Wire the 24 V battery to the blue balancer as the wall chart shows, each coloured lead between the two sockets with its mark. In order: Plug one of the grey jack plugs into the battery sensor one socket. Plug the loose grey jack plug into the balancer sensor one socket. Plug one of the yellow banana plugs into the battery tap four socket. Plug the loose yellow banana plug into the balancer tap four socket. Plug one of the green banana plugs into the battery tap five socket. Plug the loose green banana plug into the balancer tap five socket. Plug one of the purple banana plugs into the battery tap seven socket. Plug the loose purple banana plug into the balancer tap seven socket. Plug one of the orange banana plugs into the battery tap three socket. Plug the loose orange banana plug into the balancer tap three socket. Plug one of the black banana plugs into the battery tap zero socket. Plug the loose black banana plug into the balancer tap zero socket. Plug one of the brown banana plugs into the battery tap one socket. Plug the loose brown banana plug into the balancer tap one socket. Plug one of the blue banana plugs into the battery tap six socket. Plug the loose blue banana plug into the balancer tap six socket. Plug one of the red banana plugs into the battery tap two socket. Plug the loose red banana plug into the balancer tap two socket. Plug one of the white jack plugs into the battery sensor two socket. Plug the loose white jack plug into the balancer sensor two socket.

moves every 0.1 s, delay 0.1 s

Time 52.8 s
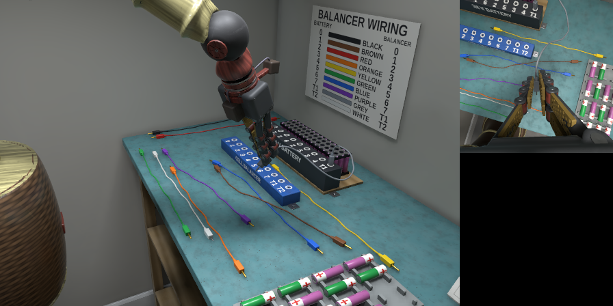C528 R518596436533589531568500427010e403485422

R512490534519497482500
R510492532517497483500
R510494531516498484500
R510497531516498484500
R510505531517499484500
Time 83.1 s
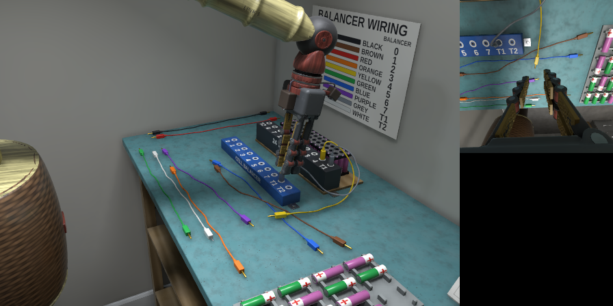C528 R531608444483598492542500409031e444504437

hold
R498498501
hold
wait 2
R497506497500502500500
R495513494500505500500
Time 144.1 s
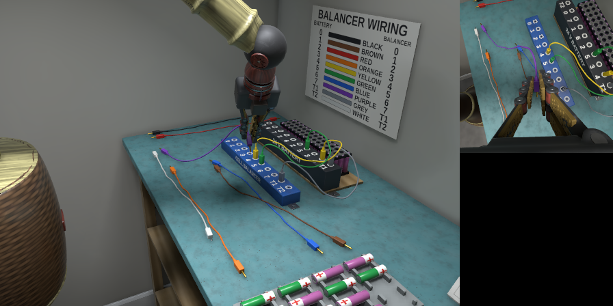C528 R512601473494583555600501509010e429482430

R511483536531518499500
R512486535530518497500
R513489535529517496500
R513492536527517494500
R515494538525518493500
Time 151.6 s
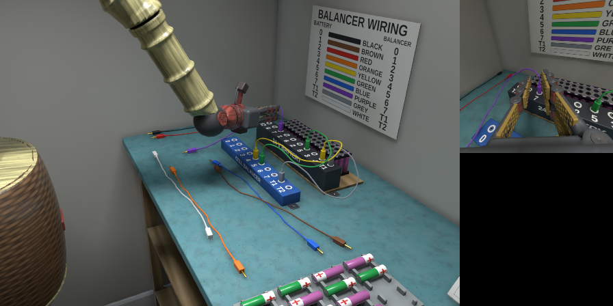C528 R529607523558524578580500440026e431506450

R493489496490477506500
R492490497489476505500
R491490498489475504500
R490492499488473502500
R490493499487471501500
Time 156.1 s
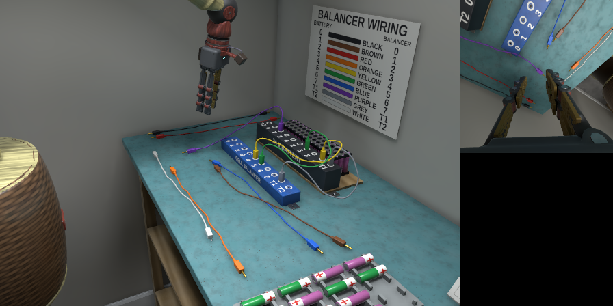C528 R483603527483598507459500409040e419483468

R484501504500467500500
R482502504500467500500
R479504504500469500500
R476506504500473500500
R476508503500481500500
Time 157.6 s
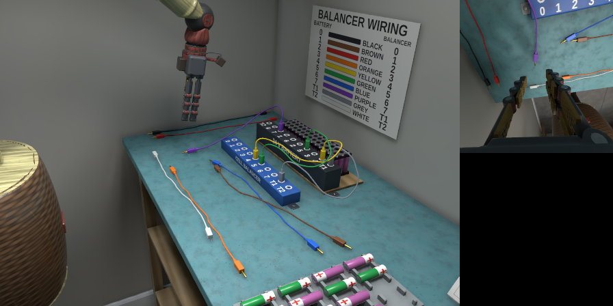C528 R468613531484599495529500404038e413487475

R511549501503506492500
R509554500503506492500
R505551500502505493500
R502539499501503495500
R500524499
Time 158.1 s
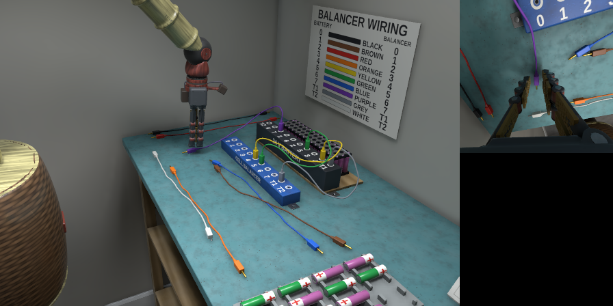C528 R472636532493600498521500402025e417496479

R499511499
R499505498
R499501499
R500501499501500500475
hold
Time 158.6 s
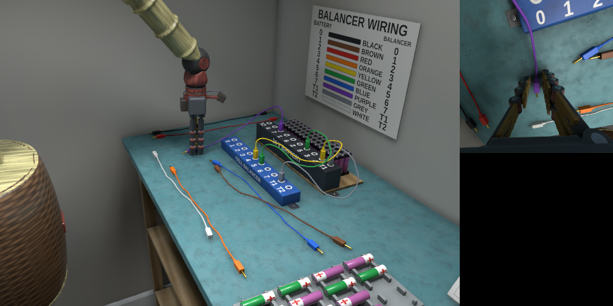C528 R472641532495600499520500402025e418500481

hold
hold
hold
hold
hold
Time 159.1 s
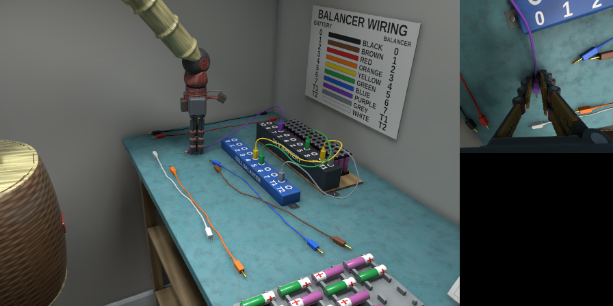C528 R472641532495600499520500402012e419500481

hold
hold
hold
hold
hold
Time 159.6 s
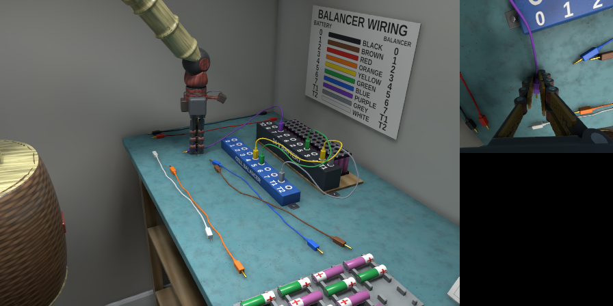C528 R472641532495600499520500402010e418500481

R498484499
R498467499500500500500
R499446499500501498500
R499437497501502496500
R503432493502504491500
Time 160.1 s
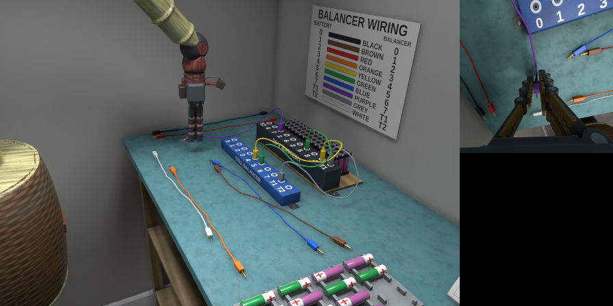C528 R472624532498600500519500402010e412488475

R509434486502505486500
R521442476502507479500
R533453466502508474500
R539469460502508473500
R540480460501508474500
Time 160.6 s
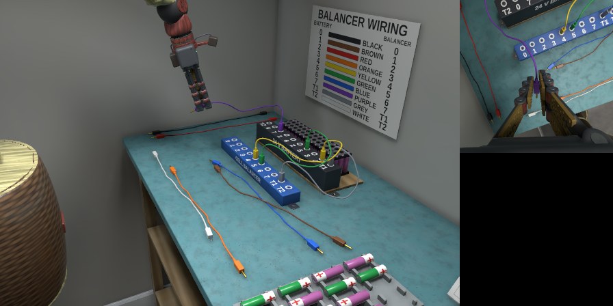C528 R482599521530595503509500400010e398473463

R538489463500507476500
R535490467500507477500
R534491467500506478500
R534490466499506477500
R534491465499506477500
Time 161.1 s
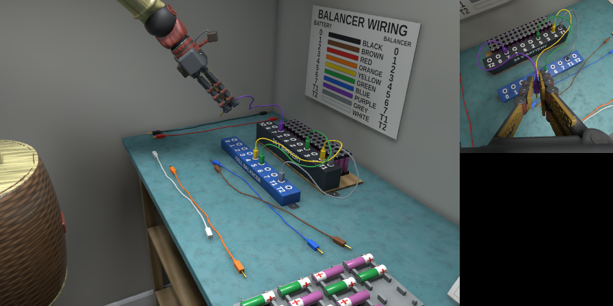C528 R501594504564577498498500400010e391476452

R534492466498505478500
R533493468498503479500
R531497471498502480500e506529496
R530505471499501481500
R529515473499501482500e521531505
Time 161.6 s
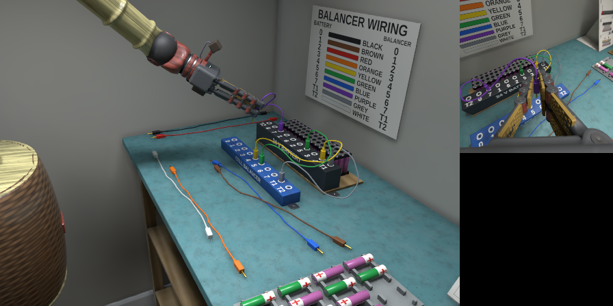C528 R519592487588547492491499400010e390494447

R524531477499500483500e532532512
R518544484498500485500
R511553491499500489500e537544519
R505553495500500492500
R501543497500499496500
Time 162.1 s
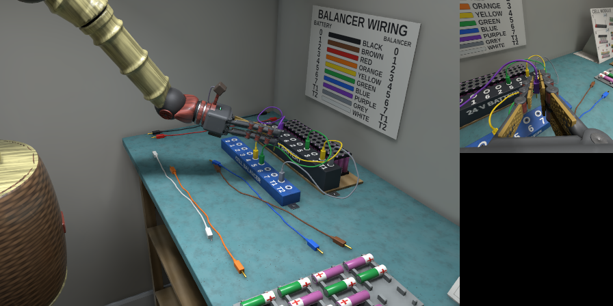C528 R528610480596527491490499400010e402508452

R499529497
R500514498
R499509498
R500506499
hold
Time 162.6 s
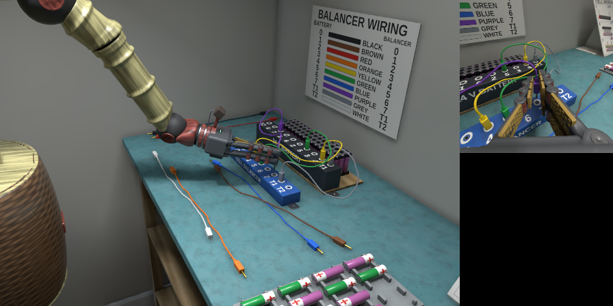C528 R528623480596525491491499400010e409520455

hold
hold
R499498498
R498499498500500499500
R496501499499500498500e504506505
R495503499498500497500
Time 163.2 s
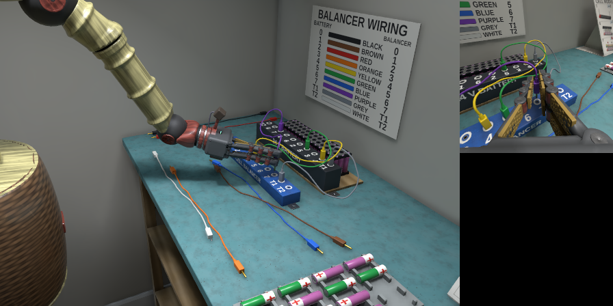C528 R527623480597524491491499400010e409520456

R497503499
R499504499
R500502499
R500501498
R500500498
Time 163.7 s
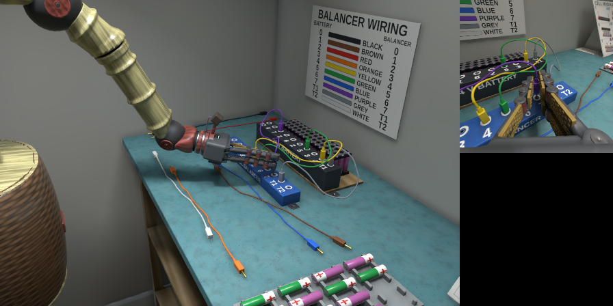C528 R527626480597522491491498400010e410522457

hold
R499500499
R499501499
hold
R499498499
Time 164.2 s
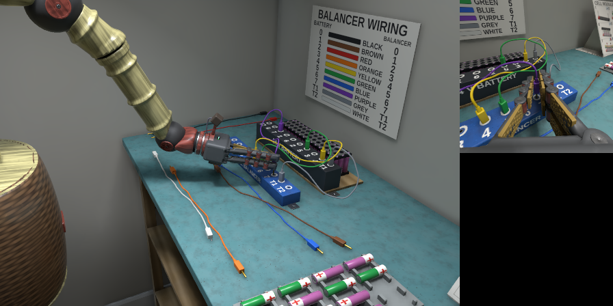C528 R527626480597522491491498400010e410523457

hold
hold
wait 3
R500497498
R500496498
R503497498
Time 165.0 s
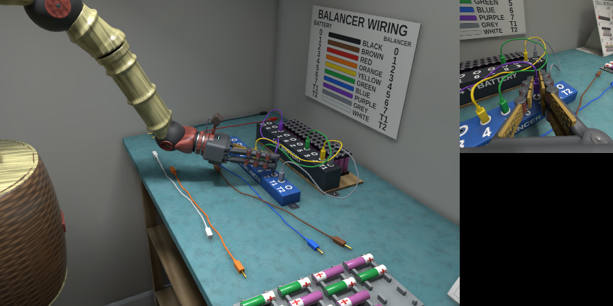C528 R527626480597522491491498400010e410522457

R505498498
R504501498
R501502498
R497501499
R494501499501500501500
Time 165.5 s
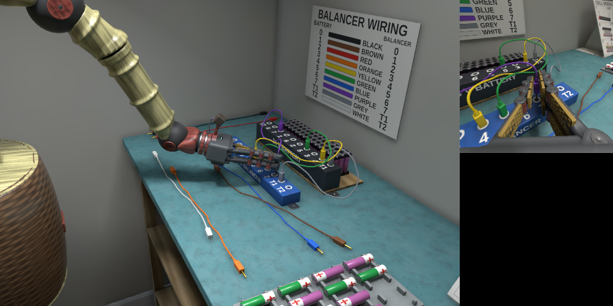C528 R529626480597522491491498400010e411523457

R492501499
R492500499
R496500499
R498500499
R500501498
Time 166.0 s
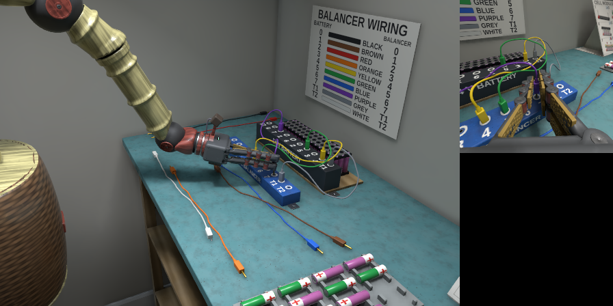C528 R527626480597522491491499400010e410523457

R501501498
R501502498
R500501499
hold
hold
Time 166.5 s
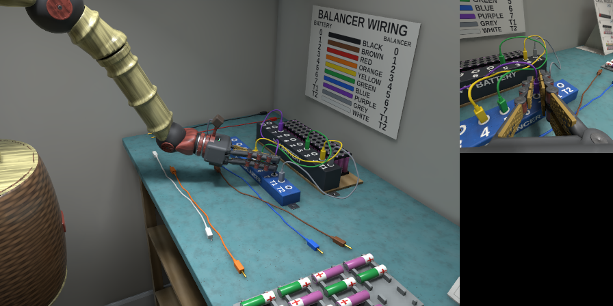C528 R527627480597523491491498400010e411524457

R499500499
R499502498
R499505498
R499506498e507506504
R499506499
R499506499
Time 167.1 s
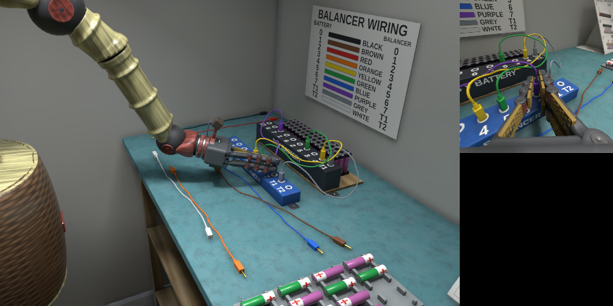C528 R527629480597522491491498400010e412525458

R499509498
R499510498
R498511498
R498510498
R497512498
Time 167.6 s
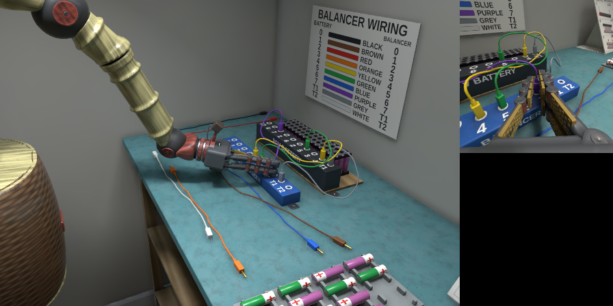C528 R527631480597521491491498400010e413527458

R497515498
R497517498
R499499499500500502500
hold
R499499498
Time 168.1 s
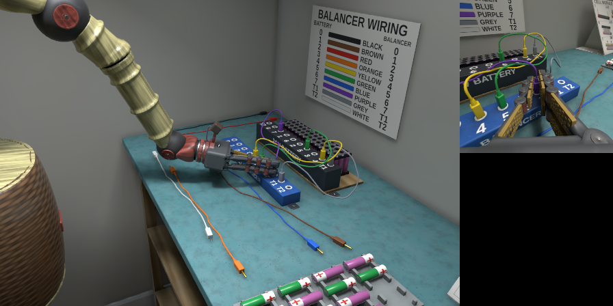C528 R527631480598519490491498400010e414528459

hold
hold
hold
R498499498501500502500
R498498498
hold
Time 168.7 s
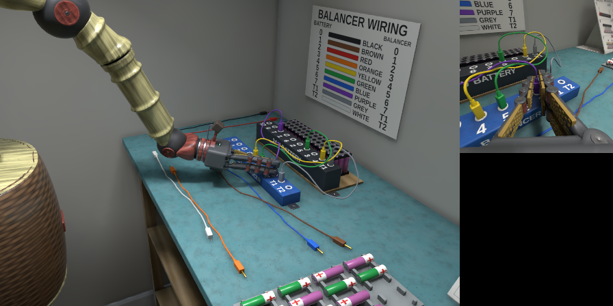C528 R528631480597522491491498400010e413526458

hold
R499498499500500500500
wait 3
R499498498500500500510
R499498498500500500508
hold
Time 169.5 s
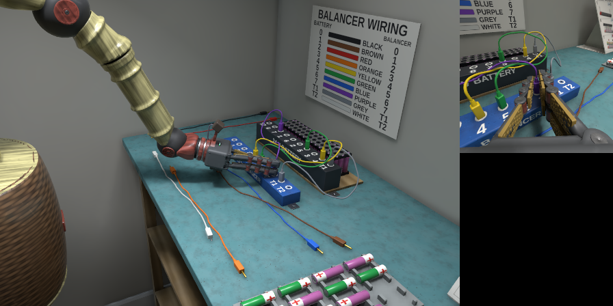C528 R528631480597522491491498400010e413526458

hold
hold
hold
R495496500501500501500
R483489501501500503500
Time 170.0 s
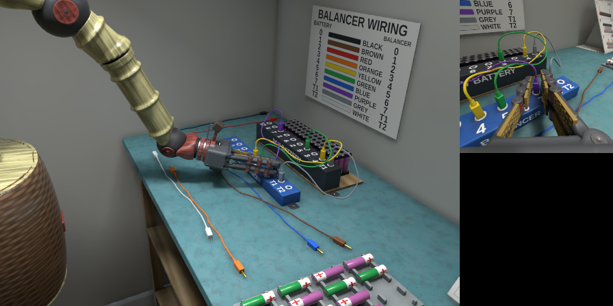C528 R527631480597522491491498400019e413526458

R472477501502501504506
R468461499501504503500
R473453496501509504500
R481460490501517506500
R488473484502524508500
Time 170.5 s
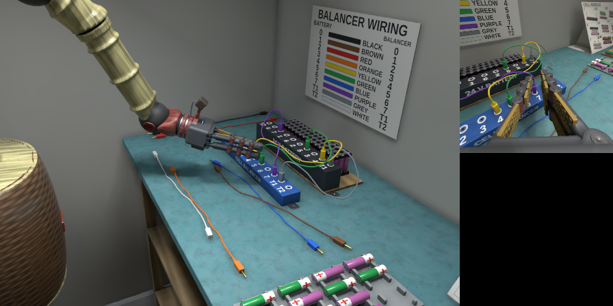C528 R514613479593530480479500402019e401507457

R493485481503528509500
R496490481505530510500
R497493480506532510500
R498494480507532509500
R498496480508532509500
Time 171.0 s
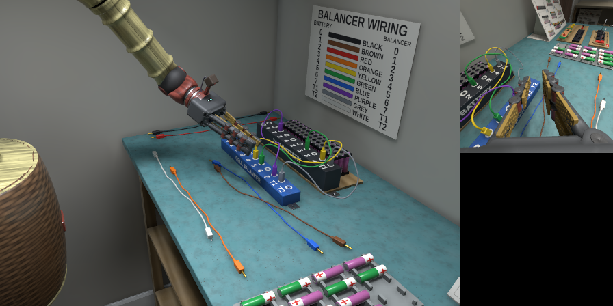C528 R512609471570545445438500421025e406501464

R499497481509532508500
R499497481510532507500
R499498480510532506500
R499498479511532504500
R499498479511532503500
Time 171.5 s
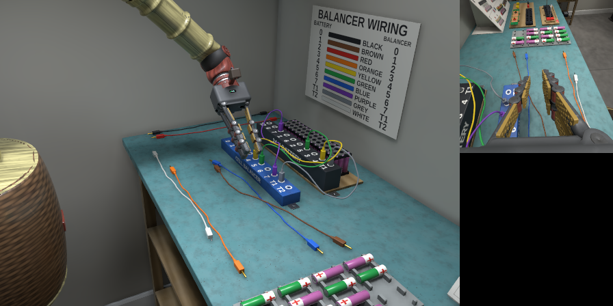C528 R512608462527562426406500466025e420502467

R499498479511532502500
R499498479511532501500
R498498478511531499500
R497498478511531497500
R497497478511531496500
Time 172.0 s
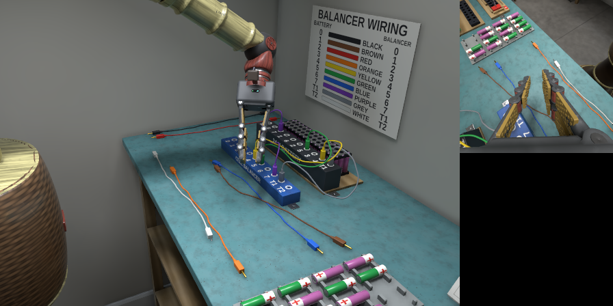C528 R511608452486576437402500522025e434506460

R496498478511531496500
R497498479510531495500
R495499479509531493500
R495498480508531492500
R494498480507531491500
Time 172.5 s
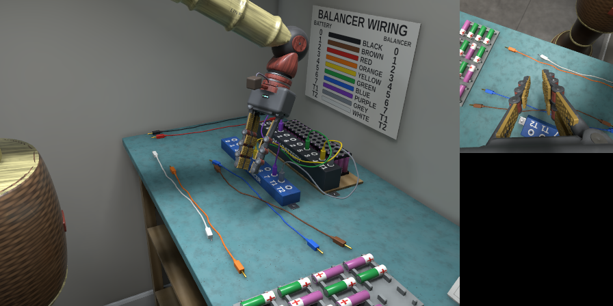C528 R510608441466587465429500570025e439504445

R494498481507531491500
R494498482506531490500
R494498483504531490500
R494498483503531489500
R494498484502531489500
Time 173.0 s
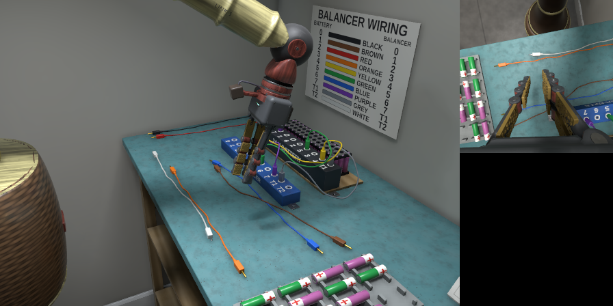C528 R508608432471595493477500597025e434497431

R493499484500531489500
R494499484499531489500
R494499485498531489500
R495499486497531489500
R495499486495531489500
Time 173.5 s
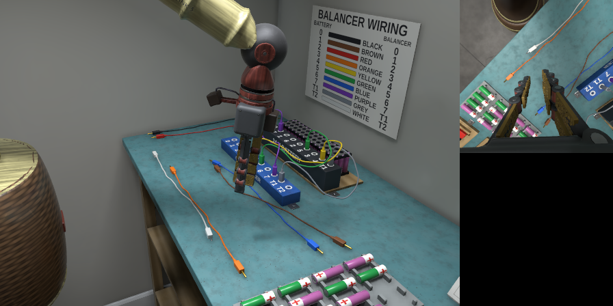C528 R505608423489599503532500595025e421489424

R495500484494531490500
R495501483493531491500
R496502480492531492500
R496504476492530493500
R496506472492527494500
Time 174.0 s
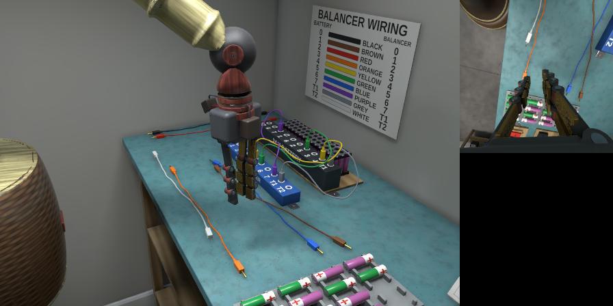C528 R503609414505600493577500564025e411484423

R494510470493521496500
R495510472495513498500
R496509479498506499500
R497505490
hold
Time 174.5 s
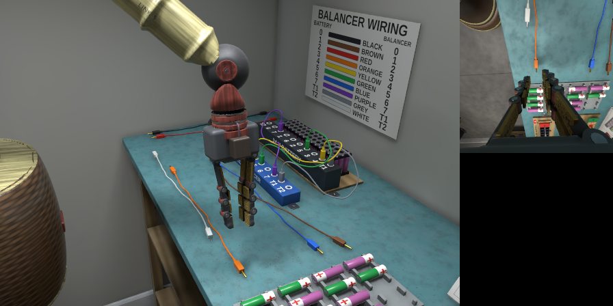C528 R502615401507598484591500541025e411486421

hold
hold
R499498500
hold
R499498501
